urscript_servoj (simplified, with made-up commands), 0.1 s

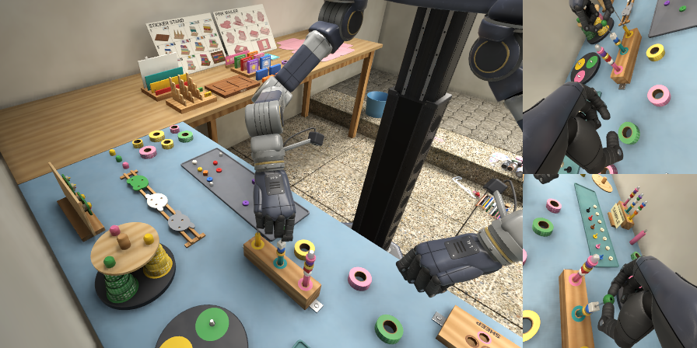R joints 3 56 -49 63 51 -66 -17, 586 68 952, 1 3 -100, 55 84 3, 3, tips 18 33 106, 19 59 108, 7 45 66, -10 41 59, -22 41 54. L joints 76 50 -69 90 76 -80 -47, 472 320 942, 1 -2 -100, -66 75 -2, 9, tips 17 -30 107, 18 -64 108, 6 -44 74, -10 -40 66, -21 -39 59. Torso joints 630. Base. Camera 907 356 1444, -53 -58 -62, -74 67 0
right: servoj([0.0565, 0.9779, -0.8525, 1.0986, 0.8985, -1.1550, -0.3026])
right: rq_move(246)
right: set_thumb([0.018, 0.033, 0.106])
right: set_index([0.019, 0.059, 0.108])
right: set_middle([0.007, 0.045, 0.066])
right: set_ring([-0.010, 0.041, 0.059])
right: set_little([-0.022, 0.041, 0.054])
left: servoj([1.3223, 0.8706, -1.1976, 1.5687, 1.3279, -1.3906, -0.8207])
left: rq_move(230)
left: set_thumb([0.017, -0.030, 0.107])
left: set_index([0.018, -0.064, 0.108])
left: set_middle([0.006, -0.044, 0.074])
left: set_ring([-0.010, -0.040, 0.066])
left: set_little([-0.021, -0.039, 0.059])
set_torso([0.630])
set_base([0.000, 0.000, 0.0000])

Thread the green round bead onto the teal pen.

right: servoj([0.0581, 0.9708, -0.8537, 1.0970, 0.8964, -1.1494, -0.3076])
right: rq_move(255)
right: set_thumb([0.018, 0.034, 0.105])
right: set_index([0.019, 0.055, 0.107])
right: set_ring([-0.010, 0.041, 0.060])
right: set_little([-0.021, 0.041, 0.054])
left: rq_move(231)
set_base([0.000, 0.000, 0.0001])
